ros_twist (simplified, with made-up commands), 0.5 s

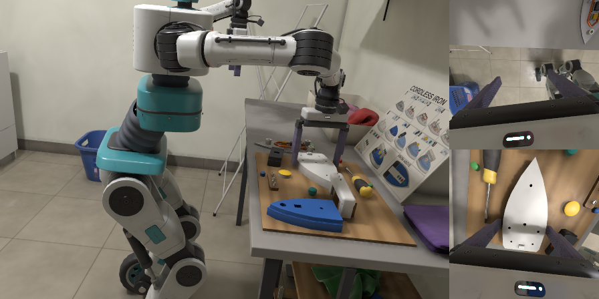R 491 -151 30, 0 0 -100, -100 3 0, 124. L 300 356 211, 0 0 -100, 0 -100 0, 128. Base. Camera 24 -1151 451, 16 92 -36, 99 -14 10

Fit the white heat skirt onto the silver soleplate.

right_twist: {linear: {x: 0.000, y: 0.000, z: -0.007}, angular: {x: 0.00, y: 0.00, z: 0.00}}
right_gripper: {position: 0.084}
left_twist: {linear: {x: 0.000, y: 0.000, z: 0.000}, angular: {x: 0.00, y: 0.00, z: 0.00}}
left_gripper: {position: 0.128}
cmd_vel: {linear: {x: 0.000, y: 0.000}, angular: {z: 0.000}}
